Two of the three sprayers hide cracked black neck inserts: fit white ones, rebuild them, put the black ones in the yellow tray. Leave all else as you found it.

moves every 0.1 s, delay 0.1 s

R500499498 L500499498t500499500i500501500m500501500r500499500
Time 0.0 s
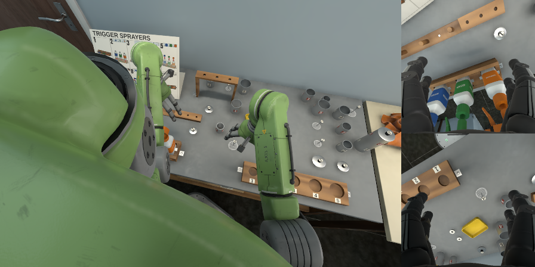C565 R544660311500600500420500560126t518426647i518574647m482574647r482426647e548613236 L463660354500600500580500440126t518574647i518426647m482426647r482574647e470619280 E537565

L504499502500501500500t500494500i500506500m500506500r500494500
L509499507500503500500t500488500i500512500m500512500r500488500
L518499515500505500500t500489500i500511500m500511500r500489500
L527499522500508500500t500491500i500511500m500511500r500489500
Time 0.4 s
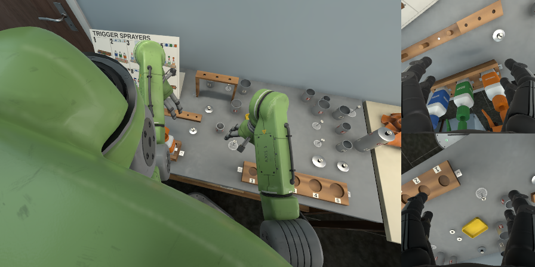C565 R544660311500600500420500560126t518426647i518574647m482574647r482426647e549613236 L466660356500600500579500438113t518565647i518435647m482435647r482565647e470619282 E537565

L536496528501511500500t500494500i500511500m500511500r500489500
L543493530501514500500t500495500i500511500m500511500r500489500
L547489530501517499500t500495500i500511500m500511500r500489500
L548485528500518499500t500493500i500511500m500511500r500489500
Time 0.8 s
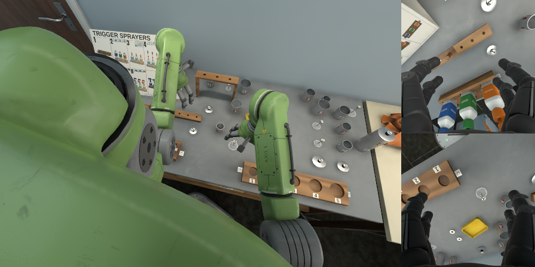C565 R544660311500600500420500560126t518426647i518574647m482574647r482426647e548613236 L481659368499600499567500426092t518556647i518448647m482448647r482552647e472616292 E537565

L547481524500519499500t500492500i500511500m500511500r500489500
L547479521501520499500t500492500i500512500m500512500r500489500
L546477519501520499500t500492500i500512500m500512500r500488500
L544476517501520500500t500491500i500512500m500512500r500488500
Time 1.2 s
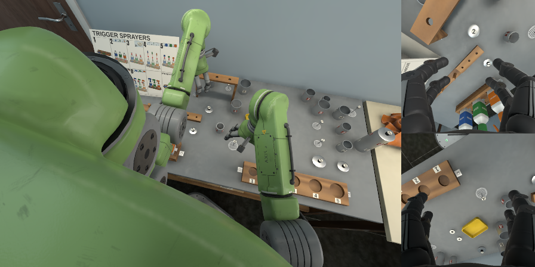C565 R544660311500600500420500560126t518426647i518574647m482574647r482426647e548613236 L498653377500600499547499412072t518548647i518460647m482460647r482540647e479610306 E537565

Re500501501 L542475514501520500500t500491500i500505500m500505500r500495500e521476522
R500500499 L541473512501520499500t500489500i500505500m500505500r500495500
L539472511501519499500i500501500m500501500r500499500
L538472510500519499500t500489498i500519495m500519495r500481495
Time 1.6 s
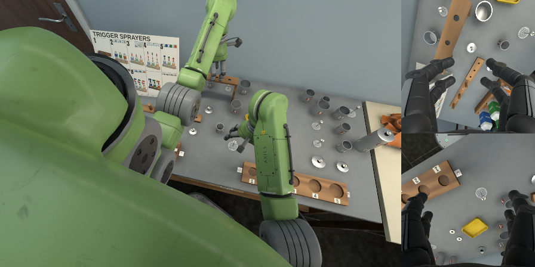C565 R544661311500600500420500560126t518426647i518574647m482574647r482426647e548614236 L517642385500600500517500401048t518534647i518470647m482470647r482530647e488601315 E537565

L535473509500518500500t500497500i500501500m500501500r500498500
L531476507501517500500t500493498i500507498m500507498r500493498
L524482505501513499500t500500501i500492502m500492502r500508502
L516487502500509499500
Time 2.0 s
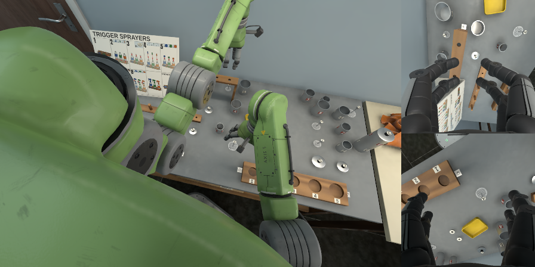C565 R544661311500600500420500560126t518426647i518574647m482574647r482426647e548614236 L531632389499600500492500400032t518526646i518478645m482478645r482522645e497592323 E537565

L508491501t500502501
hold
L500499499501500500500
L500499498
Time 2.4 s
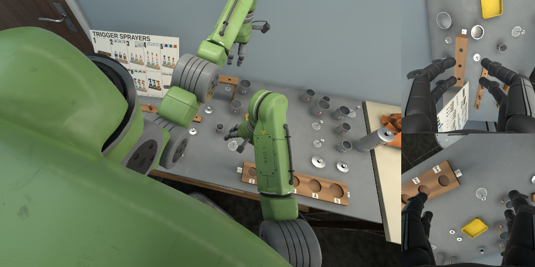C565 R544661311500600500420500560126t518426647i518574647m482574647r482426647e548614236 L534629390500600499486499401040t518528647i518472647m482472647r482528647e499588325 E537565

L500499498
B499500503
B497499510
B494498520
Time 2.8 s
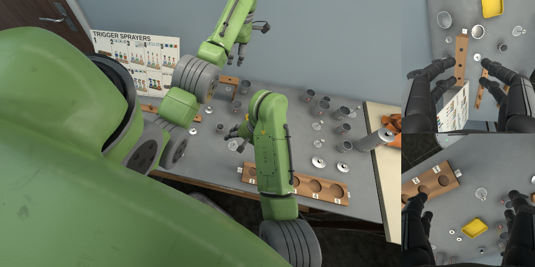C565 R544661311500600500420500560126t518426647i518574647m482574647r482426647e548614236 L534629390500600500486500401040t518528647i518472647m482472647r482528647e499589325 E537565

B491496530
B488495539
B485494548
B483493557
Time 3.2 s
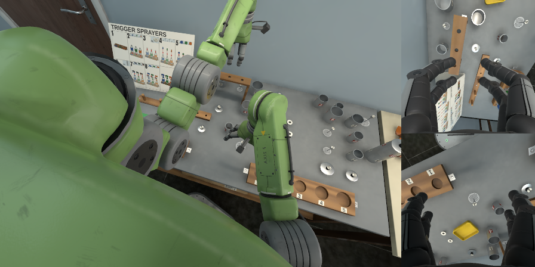C565 R544661311500600500420500560126t518426647i518574647m482574647r482426647e548614235 L534629390500600500486500401040t518528647i518472647m482472647r482528647e501589325 E537565

B481492565
B479491571
B478490576
B477489580
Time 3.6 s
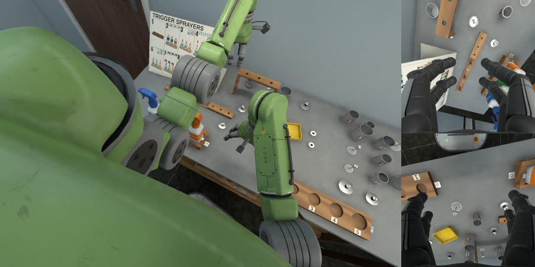C565 R544661311500600500420500560126t518426647i518574647m482574647r482426647e548614235 L534630390500600500486500401040t518528647i518472647m482472647r482528647e499589324 E537565

B476489583
B475489585
B475489585
B475489584
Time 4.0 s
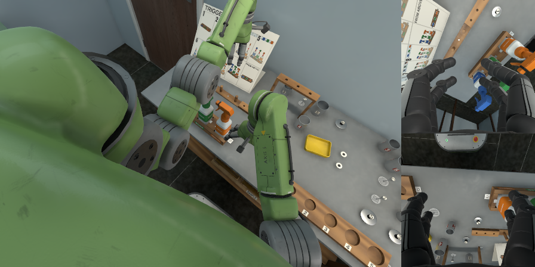C565 R544661311500600500420500560126t518426647i518574647m482574647r482426647e549614235 L534629390500600500486500401040t518528647i518472647m482472647r482528647e503589326 E537565

B476489582
B477490579
B479491574
B480491568
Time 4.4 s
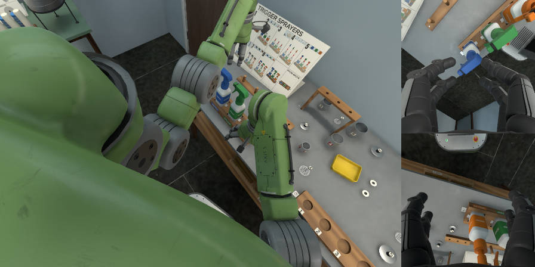C565 R544661311500600500420500560126t518426647i518574647m482574647r482426647e549614236 L535629390500600500486500401040t518528647i518472647m482472647r482528647e500589325 E537565

B482492561
B484493554
B487495546
B489496536
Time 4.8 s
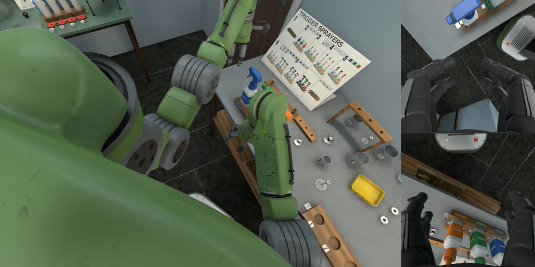C565 R544661311500600500420500560126t518426647i518574647m482574647r482426647e549614236 L535629390500600500486500401040t518528647i518472647m482472647r482528647e502589326 E537565

B492497527
B495498516
hold
hold
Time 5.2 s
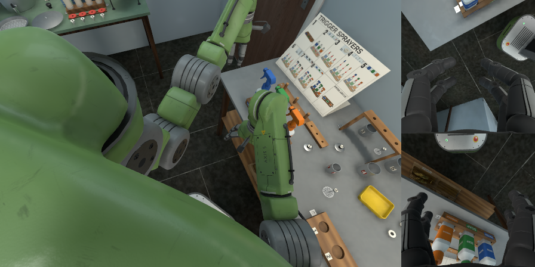C565 R544661311500600500420500560126t518426647i518574647m482574647r482426647e549614236 L535629390500600500486500401040t518528647i518472647m482472647r482528647e500589325 E537565

B500500500
E491497
E468491
E435482
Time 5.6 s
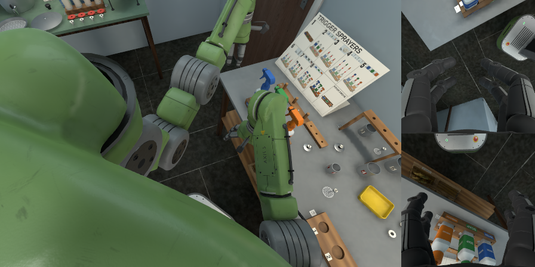C565 R543661312500600500419500558126t518426647i518574647m482574647r482426647e548614236 L532630390500600500488500401040t518528647i518472647m482472647r482528647e498589324 E536564

E400472
E373464
E357459
E356459
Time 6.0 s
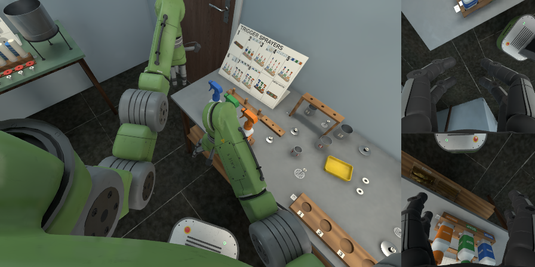C559 R515663319500600500404500529126t518426647i518574647m482574647r482426647e544616250 L479631390500600500521500402040t518528647i518472647m482472647r482528647e469591317 E517559

E370463
E397471
E433481
hold
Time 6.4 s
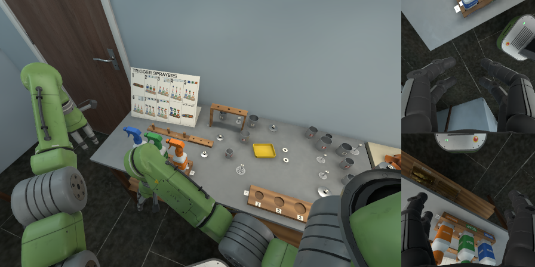C550 R466666310500600500404500474126t518426647i518574647m482574647r482426647e528619267 L398634351500600500569500428040t518528647i518472647m482472647r482528647e428594283 E485550

hold
hold
hold
hold
hold
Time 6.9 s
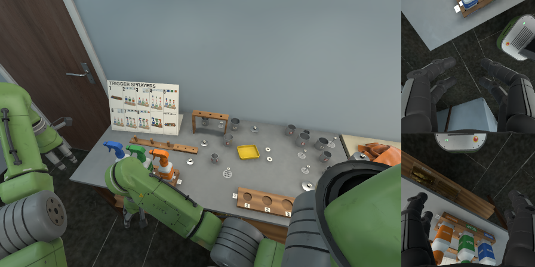C548 R457667304500600500407500462126t518426647i518574647m482574647r482426647e523620269 L384635337500600500578500437040t518528647i518472647m482472647r482528647e422595273 E478548

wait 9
R504500503500497500500t500502500i500499500m500499500r500501500 L504500500500501500500
R507501508500494500500t500507500i500493500m500493500r500507500 L508500502500502500500
R511502515499490500500t500512500i500488500m500488500r500512500e501501502 L512501504500503500500e505497501
R514502520499486500500t500511500i500489500m500489500r500511500 L516502506500504500500
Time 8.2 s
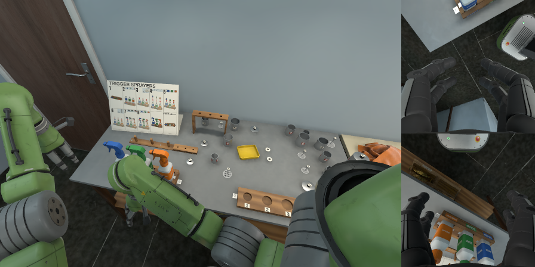C548 R458667307500600500410500457121t518431647i518569647m482569647r482431647e524620270 L386635338500600500577500436040t518528647i518472647m482472647r482528647e423595274 E478548

R518502525499483499500t500508499i500490499m500490499r500510499 L520503508500505500500
R521502527499481499500t500506500i500489500m500489500r500511500 L523502509500506500500
R523501527499481499500t500505500i500489500m500489500r500511500 L527501510500508500500
R524501526499480498500t500506500i500488500m500488500r500512500 L530501511500509500500
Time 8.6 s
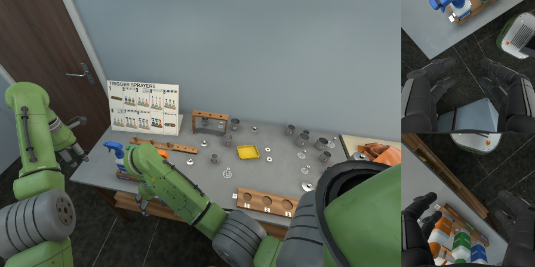C548 R465668317501600498423500436095t518443647i518554647m482554647r482446647e525619272 L394637341500600499571500430040t518528647i518472647m482472647r482528647e426595274 E478548

R524500525499480498500t500507500i500489496m500489496r500511496 L532501511501510500500
R524500525499480498500t500508500i500489491m500489491r500511491 L532500511501510500500
R525499524499480498500t500508500i500487485m500487485r500513485e501497510 L532499511500510500500
R526498523499480497500t500509496i500488488m500488488r500512488e501499510 L532498511500510500500
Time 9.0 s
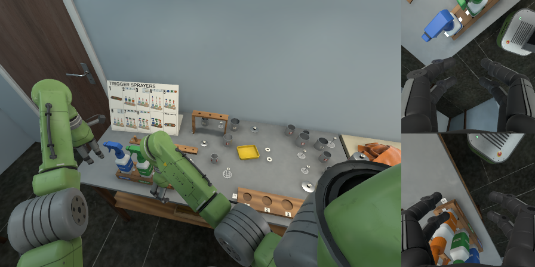C548 R475669328505600496444499417071t518452647i518539641m482539641r482461641e526616276 L406638347499600500561500421040t518528647i518472647m482472647r482528647e432595276 E478548

R527497523499481497500t500509492i500489493m500489493r500511493e501498510 L532498511500511499500
R527497522500481497500t500509489i500490498m500490498r500510498e502498509 L531498510500511499500
R528497521500480496500t500512488i500494499m500494499r500506499e502498509 L531498509500512500500
R528496521500480496500t500510491i500494499m500494499r500506499e502500509 L531498508500512500500e513496506
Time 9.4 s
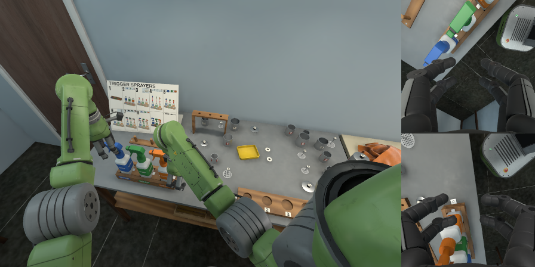C548 R486668338509599497470500405044t518464637i518525631m482525631r482475631e527615279 L419637351500600500548500412040t518528647i518472647m482472647r482528647e437595279 E478548

R527495520500480496500t500508496 L530498508500511500500
R528496520500480496500t500506499 L529499507500511500500
R528496520500480495500t500505500i500499500m500499500r500501500e503498508 L527500506500512500500
R528495520500481495500e503499507 L527500506501512499500
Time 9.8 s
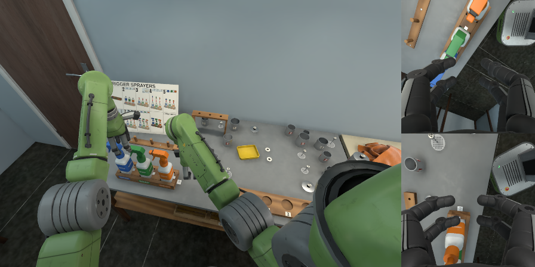C548 R498666347515599500498500400029t518475631i518521630m482521630r482479630e528614282 L431637355499600499532500405040t518528647i518472647m482472647r482528647e443593281 E478548

R527495519501481495500t500505498i500495498m500495498r500505498e503499506 L526502505500511499500
R526494519501481495500t500502500i500499500m500499500r500501500 L525503504500511500500
R526495519502481494500t500502499i500496499m500496499r500504499 L524505503500511500500
R525494520502481494500t500500501i500502501m500502501r500498501 L524505503501512500500
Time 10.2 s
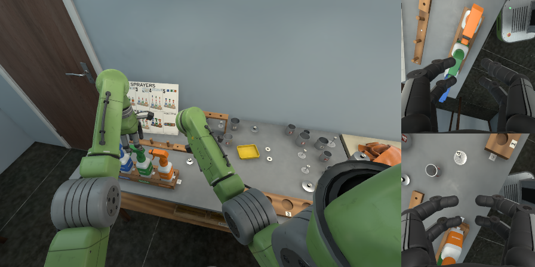C548 R509664356521598505525500403023t518479630i518518630m482518630r482482630e530613284 L442637358499600500516500401040t518528647i518472647m482472647r482528647e447593283 E478548

R524495519503481494500 L523507502501512499500
R522495520503481495500 L522509501500511499500
R521496521504481494500 L520510500500511500500
R519496522504481494500 L519510500500511500500
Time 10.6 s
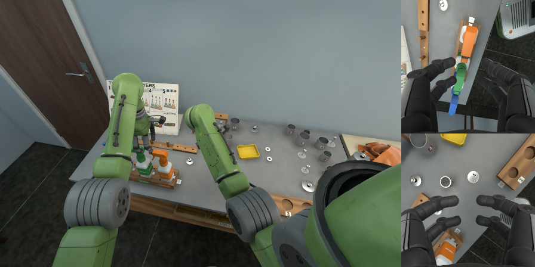C548 R518662365526595515550500414024t518479631i518520630m482520630r482480630e532612285 L451641359500600500500500400040t518528647i518472647m482472647r482528647e451596284 E478548

R517497523505481494500 L517511499500510500500
R514497524506481494500 L515510499500508500500
R511498525506482494500 L511510498500507500500
R508500526507482495500 L508508498500505500500
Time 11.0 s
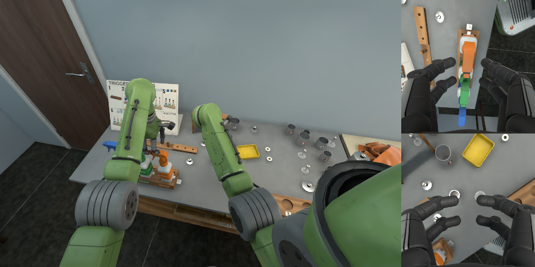C548 R525661374528592527570500428024t518479631i518520630m482520630r482480630e534613285 L457645360500600500487500401040t518528647i518472647m482472647r482528647e455599284 E478548

R503501529508482495500 L506505499501504499500
R500502530508483495500 L504503499
R496503529508484496500 L501501498500501500500
R493504526507486497500 L500500498
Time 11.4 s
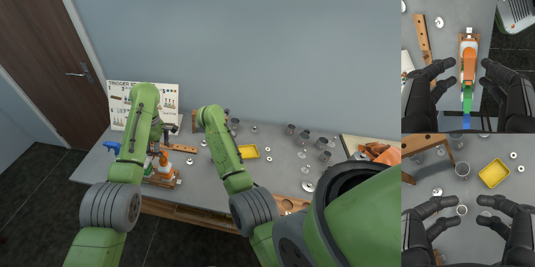C548 R526662389526586544587500450024t518479631i518520630m482520630r482480630e534616288 L460648360500600500481500402040t518528647i518472647m482472647r482528647e456601284 E478548

R493503519506490498500
R495502512504494498500
R497501505503497499500
hold
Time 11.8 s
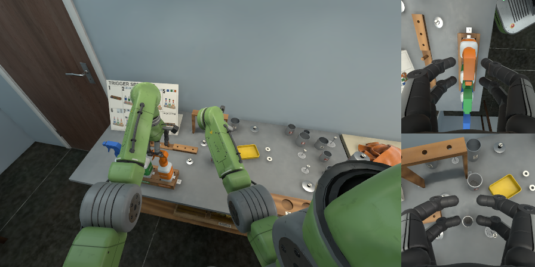C548 R524663397522582552592499462024t518479631i518520630m482520630r482480630e534618290 L461648360500600500481500402040t518528647i518472647m482472647r482528647e456601284 E478548

R499499498
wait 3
L499499498
R500498498
R500498497 L499499497
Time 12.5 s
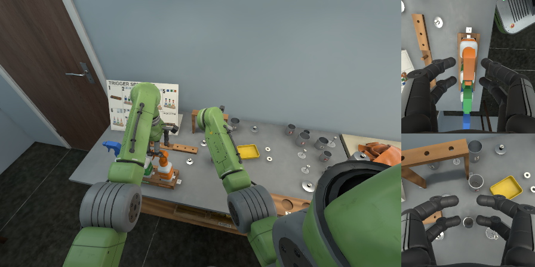C548 R524663397522582553593500462024t518479631i518520630m482520630r482480630e534618290 L460648360500600500481500402040t518528647i518472647m482472647r482528647e456601284 E478548

hold
hold
R499499499
L500503499
L501510498500501500500
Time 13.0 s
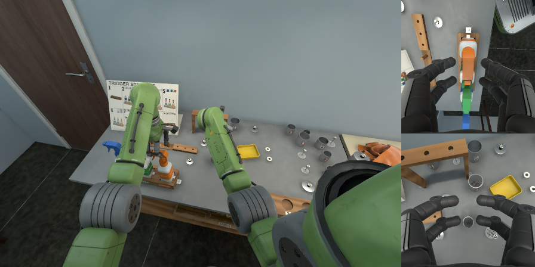C548 R524663397522582553593500462024t518479631i518520630m482520630r482480630e534618290 L460648359500600500481500402040t518528647i518472647m482472647r482528647e456601284 E478548

L502520497
L502531497
L501538498
L500538498
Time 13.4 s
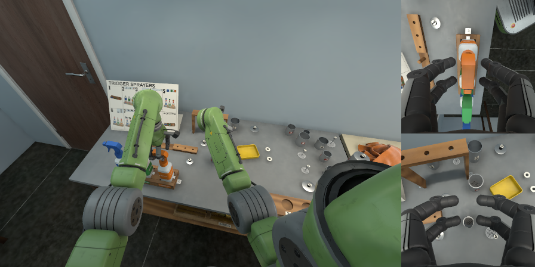C548 R524663397522582553593500462024t518479631i518520630m482520630r482480630e534618290 L461654359500600499480499402040t518528647i518472647m482472647r482528647e456605283 E478548

L500532498
L499523499
L500513499
L500505498
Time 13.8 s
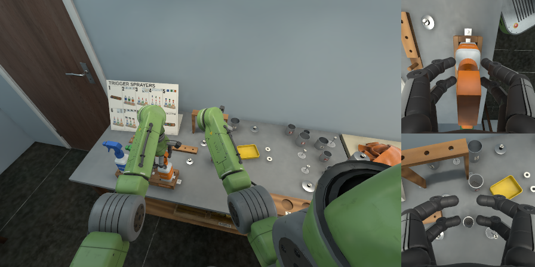C548 R524663397522582553593500462024t518479631i518520630m482520630r482480630e534618290 L461669359500600499480499402040t518528647i518472647m482472647r482528647e456611282 E478548

hold
hold
L499499499
L499499499500499500500t500494500i500506500m500506500r500494500
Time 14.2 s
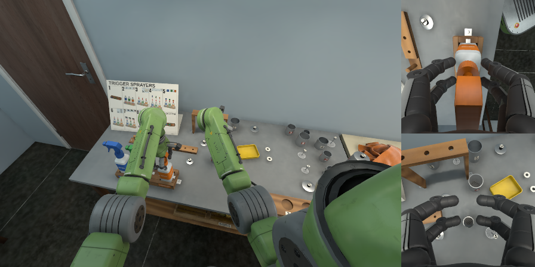C548 R524663397522582553593500462024t518479631i518520630m482520630r482480630e534618290 L461671359500600500480500402040t518528647i518472647m482472647r482528647e456612282 E478548

L499499499500498500500t500488500i500512500m500512500r500488500
L500499498501497500500t500488500i500513500m500513500r500487500
Lt500497499i500505499m500505499r500495499
L500499498500499500500t500492497i500512496m500512496r500488496
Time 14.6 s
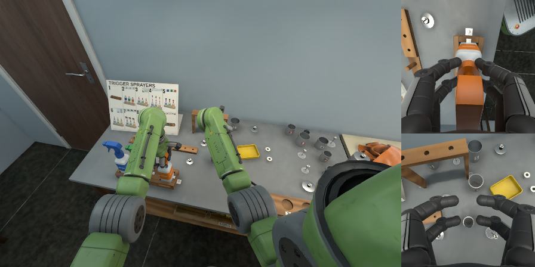C548 R524663397522582553593500462024t518479631i518520630m482520630r482480630e534618289 L461671359500600500483500401018t518517647i518483647m482483647r482517647e456612282 E478548

Lt500488495i500517493m500517493r500483493
Lt500491497i500513495m500514495r500487495
hold
L499498498500496500500
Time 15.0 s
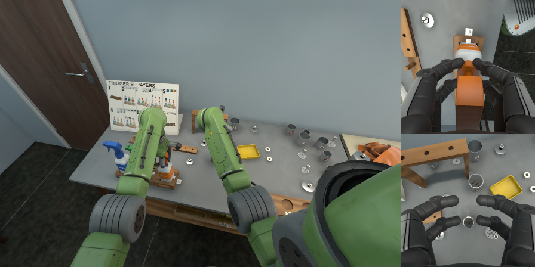C548 R524663397522582553593500462024t518479631i518520630m482520630r482480630e534618289 L461671359500600500483500401012t519514645i518486646m482486646r482514646e456612282 E478548

L499498498500489500500
L500499499500478500500t500492497i500512495r500488495
L500498499501466500500i500513495m500513495r500487495e499498500
L499498498501457500500
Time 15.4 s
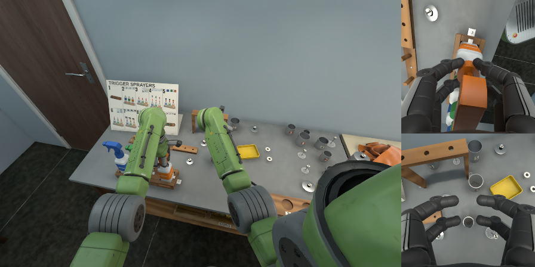C548 R524663397522582553593500462024t518479631i518520630m482520630r482480630e534618289 L461671359500600499505499400012t519514646i518486646m482486646r482514646e456611282 E478548

L499498498500452500500t500491496i500513494m500514494r500486494
L500498499500449500500t500490496i500515494m500516493r500485494
L500498499500448500500t499489496i500517493m500518492r500483493e499493500
L500498498501449500500i500516493
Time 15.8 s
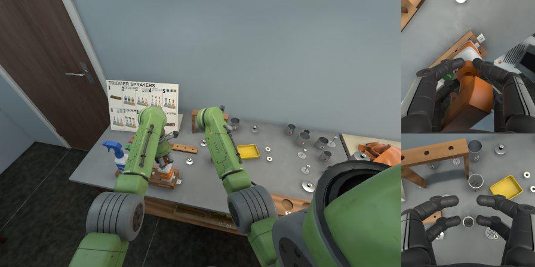C548 R524663397522582553593500462024t518479631i518520630m482520630r482480630e534618289 L461671359500600499568500426011t519514645i518487646m482486646r482514646e456609282 E478548

L499498498501449500500
L499498498500452500500t500489495
L500498499500457500500
Re499499502 L500498499500466500500e500497502
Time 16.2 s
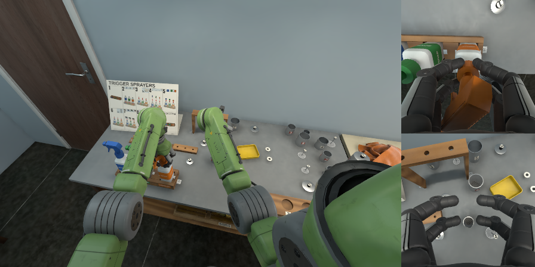C548 R524663397522582553593500462024t518479631i518520630m482520630r482480630e534618289 L461671359500600500599500487011t519514646i518487646m482486646r482514646e456606281 E478548

L500498498500476500500
L499498498500486500500
hold
hold
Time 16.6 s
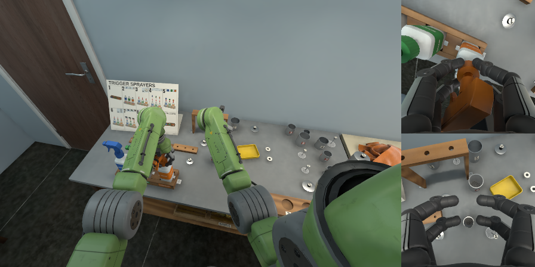C548 R524663397522582553593500462024t518479631i518520630m482520630r482480630e534618289 L461671359500600499598500518011t519513645i518487646m482486646r482514646e456605282 E478548

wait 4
L499497498
L499497498501499500500
hold
hold
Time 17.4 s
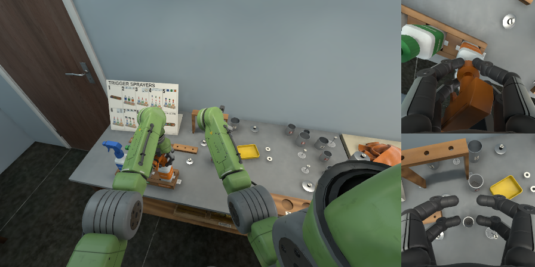C548 R524663397522582553593500462024t518479631i518520630m482520630r482480630e534618289 L461670359500600500598500518011t519514645i518487646m482486646r482514646e456605281 E478548

L500497498500500500500t499492497i500512495m500513495r500487495
Lt500497499i500504498m500504498r500495498
L499498498500501500500t500501500i500499500m500499500r500501500
L499498498500503500500t500501500i500499500m500499500r500501500
L499498498500508500500t500502500i500499500m500499500r500501500
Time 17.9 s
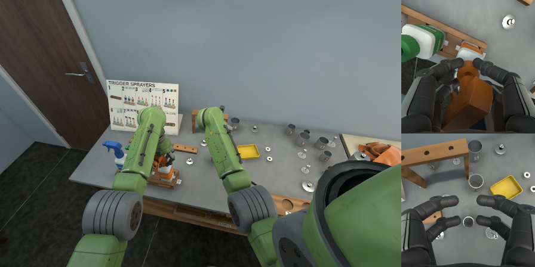C548 R524663397522582553593500462024t518479631i518520630m482520630r482480630e534618289 L461670359500600500598500518014t519515646i518485646m482485646r482515646e456605281 E478548

L500498498500515500500t500502500i500498500m500498500r500502500
L500499498500527500500t500505500i500495500m500494500r500505500
L500499498500539500500t500507500i500493500m500494500r500506500
L499500498500549500500t499505500i500495500
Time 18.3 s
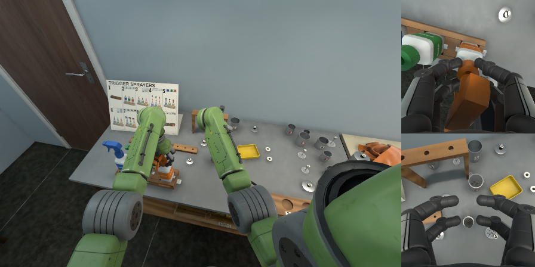C548 R524663397522582553593500462024t518479631i518520630m482520630r482480630e534618290 L461670359500600500600500496020t519518646i518482646m482482646r482518646e456606281 E478548

L499500499500554500500
L499500499500556500500
L500499498500556500500m500499500
L500499498500556500500
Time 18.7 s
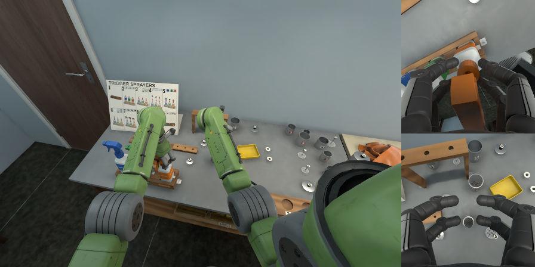C548 R524663397522582553593500462024t518479631i518520630m482520630r482480630e534618290 L461670359500600500571500430030t518523646i518477646m482478646r482523647e456608282 E478548

L500499498500556500500
L500499499500556500500
L499499499500556500500
L499499499500557500500
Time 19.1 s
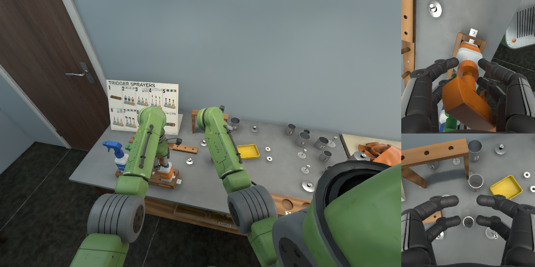C548 R524663397522582553593500462024t518479631i518520630m482520630r482480630e534618290 L461670359500600500499500400030t518523646i518477646m482477646r482523647e456611282 E478548

L500499498500556500500
L500500498500556500500
L500500498500556500500
L499499498500556500500
